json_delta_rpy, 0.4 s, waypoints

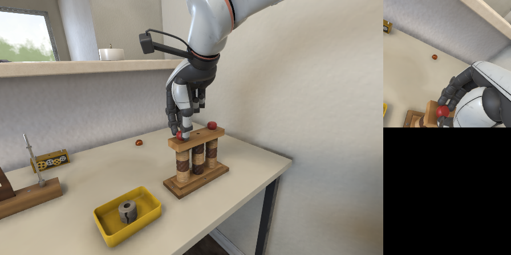R 548 6 179, 1 0 -100, 94 -33 0, 18, tips 18 47 176, 35 86 178, 8 87 178, -14 57 88, -30 56 79. Base. Camera 186 276 360, 72 -60 -36, -65 -76 -1

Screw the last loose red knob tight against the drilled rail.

{"arm": {"position": {"x": 0.2, "y": -0.8, "z": -1.0}, "rotation": {"roll": -0.3, "pitch": 0.1, "yaw": -16.9}, "grip": 0.00, "thumb": {"thumb_x": 7.5, "thumb_y": 22.0, "thumb_z": -7.3}, "index": {"index_x": -2.6, "index_y": -12.4, "index_z": -3.9}, "middle": {"middle_x": -0.2, "middle_y": -12.6, "middle_z": -5.3}, "ring": {"ring_x": -0.8, "ring_y": 1.4, "ring_z": -6.6}, "little": {"little_x": -0.1, "little_y": 1.5, "little_z": -5.2}}}
